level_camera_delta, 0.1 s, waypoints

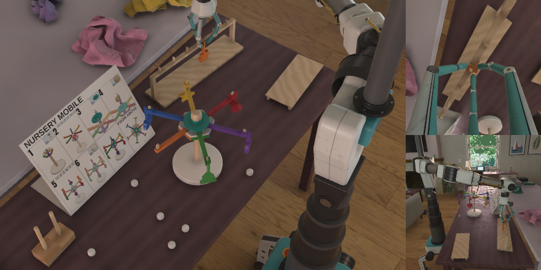R -12 1445 1536, -3 100 3, 71 4 -70, 27, tips 0 -23 200, 15 9 199, -16 9 199. Base. Camera 1574, -1 79 61, 100 1 0

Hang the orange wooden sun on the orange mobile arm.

R500500500501499501495t500499500i496498500m502499500 B500500500
